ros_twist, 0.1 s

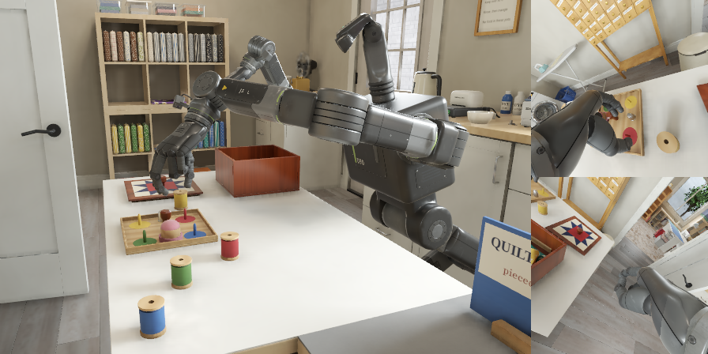R 401 -396 193, 0 0 -100, 100 1 0, 0, tips 33 78 94, 29 110 121, 6 40 64, -10 37 59, -22 38 55. L 673 78 78, 0 0 -100, -88 -48 0, 50, tips 15 -14 124, 24 -79 126, 7 -79 125, -10 -41 64, -21 -39 58. Base. Camera 798 966 328, -34 -91 -25, -94 35 0

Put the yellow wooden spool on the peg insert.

right_twist: {linear: {x: 0.000, y: 0.000, z: 0.000}, angular: {x: 0.00, y: 0.00, z: 0.00}}
right_gripper: {position: 0.000}
right_thumb: {thumb_x: 0.000, thumb_y: 0.000, thumb_z: 0.000}
right_index: {index_x: 0.000, index_y: 0.000, index_z: 0.000}
right_middle: {middle_x: 0.000, middle_y: 0.000, middle_z: 0.000}
right_ring: {ring_x: 0.000, ring_y: 0.000, ring_z: 0.000}
right_little: {little_x: 0.000, little_y: 0.000, little_z: 0.000}
left_twist: {linear: {x: -0.055, y: -0.217, z: -0.016}, angular: {x: 0.02, y: -0.08, z: -0.27}}
left_gripper: {position: 0.050}
left_thumb: {thumb_x: 0.000, thumb_y: 0.000, thumb_z: 0.000}
left_index: {index_x: 0.000, index_y: 0.000, index_z: 0.000}
left_middle: {middle_x: 0.000, middle_y: 0.000, middle_z: 0.000}
left_ring: {ring_x: 0.001, ring_y: -0.001, ring_z: 0.019}
left_little: {little_x: -0.005, little_y: 0.001, little_z: 0.013}
cmd_vel: {linear: {x: 0.000, y: 0.000}, angular: {z: 0.00}}
